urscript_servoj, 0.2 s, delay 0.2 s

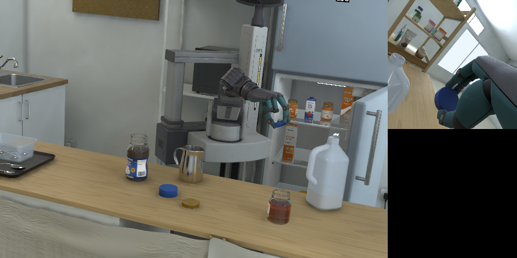R joints 29 113 115 53 -64 -51, 714 -181 287, 52 20 -83, 78 28 56, 35, tips 15 18 122, 24 69 123, 6 68 123, -8 29 65, -17 31 57. Torso joints 508. Camera 2077 -1174 670, -87 43 -25, 43 90 8
servoj([0.5082, 1.9704, 0.115, 0.9299, -1.1155, -0.8828])
rq_move(158)
set_thumb([0.015, 0.018, 0.122])
set_index([0.024, 0.069, 0.123])
set_middle([0.006, 0.068, 0.123])
set_ring([-0.008, 0.029, 0.065])
set_little([-0.017, 0.031, 0.057])
set_torso([0.508])

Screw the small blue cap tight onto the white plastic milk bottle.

servoj([0.3314, 2.0203, 0.209, 0.7130, -1.3165, -0.7624])
rq_move(199)
set_thumb([0.016, 0.036, 0.118])
set_index([0.023, 0.060, 0.121])
set_middle([0.006, 0.059, 0.120])
set_ring([-0.008, 0.029, 0.063])
set_little([-0.016, 0.031, 0.057])
